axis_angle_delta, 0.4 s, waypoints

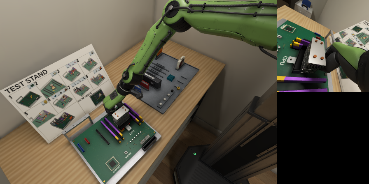R 281 -614 58, 2 0 -100, 90 -44 2, 5, tips 15 32 125, 16 59 126, 7 45 70, -10 42 62. Base. Camera 523 -263 730, -48 -40 -78, -63 77 0

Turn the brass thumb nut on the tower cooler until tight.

position: 0.0 0.0 0.0; gripper: 1.1; thumb: -0.3 -0.4 0.0; index: 0.3 0.5 0.0; middle: 0.0 0.0 -0.1; ring: 0.0 0.0 0.0
base: 0.0 0.0 0.0
